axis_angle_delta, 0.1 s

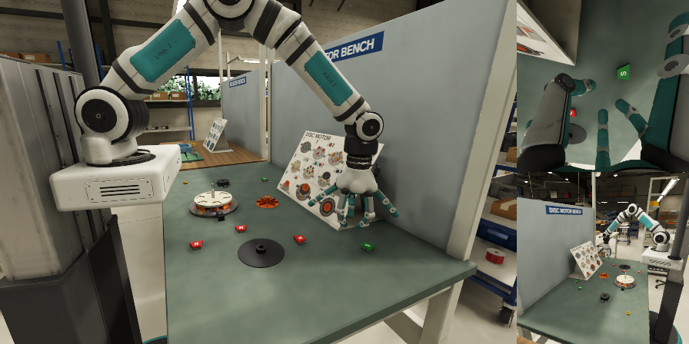R 635 -79 82, -1 1 -100, -48 -88 0, 45, tips 0 -31 146, 113 -37 129, 17 24 146, -18 25 146, -113 -37 129. Base. Camera 280 -595 389, 18 94 -28, 98 -19 -1

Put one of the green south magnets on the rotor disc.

position: 2.9 -2.5 -3.0; rotation: -0.07 -0.20 -0.98 4.6; thumb: 0.0 0.0 0.0; index: 0.0 0.0 0.1; middle: 0.0 0.0 0.0; ring: 0.0 -0.1 0.0; little: 0.0 -0.1 0.0
base: 0.0 0.0 0.0
